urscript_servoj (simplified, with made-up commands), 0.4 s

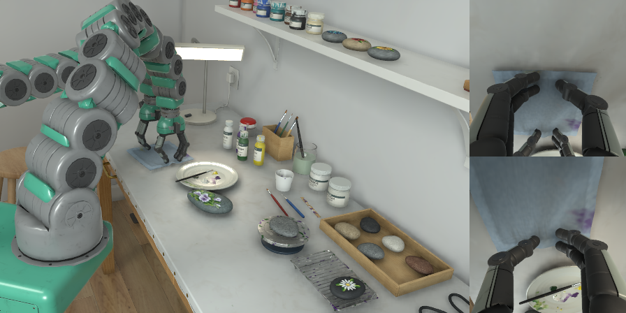R joints 31 15 -27 17 39 19 33, 684 -233 20, 4 -4 -100, 74 -67 6, 24, tips 0 -21 146, 12 20 146, -12 20 147. L joints -16 30 -7 -2 0 33 167, 770 -133 19, -1 1 -100, 74 -67 -1, 24, tips 0 21 145, 12 -20 146, -12 -20 146. Camera -694 -693 697, 89 17 -42, 21 -98 7
right: servoj([0.5356, 0.2652, -0.4718, 0.2989, 0.6868, 0.3277, 0.5753])
right: rq_move(206)
right: set_thumb([0.000, -0.021, 0.146])
right: set_index([0.012, 0.020, 0.146])
right: set_middle([-0.012, 0.020, 0.147])
left: servoj([-0.2773, 0.5193, -0.1189, -0.0365, -0.0044, 0.5803, 2.9163])
left: rq_move(207)
left: set_thumb([0.000, 0.021, 0.145])
left: set_index([0.012, -0.020, 0.146])
left: set_middle([-0.012, -0.020, 0.146])

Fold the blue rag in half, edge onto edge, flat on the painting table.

right: servoj([0.5332, 0.2650, -0.4725, 0.3002, 0.6893, 0.3249, 0.5732])
right: rq_move(207)
right: set_thumb([0.000, -0.021, 0.145])
right: set_index([0.012, 0.021, 0.146])
left: servoj([-0.2806, 0.5228, -0.1167, -0.0424, -0.0074, 0.5845, 2.9146])
left: rq_move(204)
left: set_thumb([0.000, 0.023, 0.146])
left: set_index([0.012, -0.020, 0.147])
left: set_middle([-0.012, -0.020, 0.147])
